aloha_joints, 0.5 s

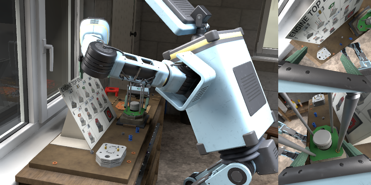R joints 100 34 -88 88 -57 60 -77, 473 -36 94, -33 70 -64, 91 42 0, 103. L joints 147 64 -95 112 -71 104 19, 439 328 341, -1 0 -100, -51 -86 0, 110. Torso joints 364. Base. Camera -434 1259 665, 54 -79 -29, -81 -58 7
[2.570, 1.110, -1.650, 1.952, -1.236, 1.813, 0.340, 1.00, 1.745, 0.593, -1.543, 1.542, -0.994, 1.051, -1.352, 0.93, 0.364, 0.000, 0.000, 0.000]

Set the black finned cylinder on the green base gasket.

[2.570, 1.110, -1.650, 1.952, -1.236, 1.813, 0.340, 1.00, 1.745, 0.595, -1.545, 1.546, -0.996, 1.047, -1.344, 1.00, 0.364, 0.000, 0.000, 0.000]
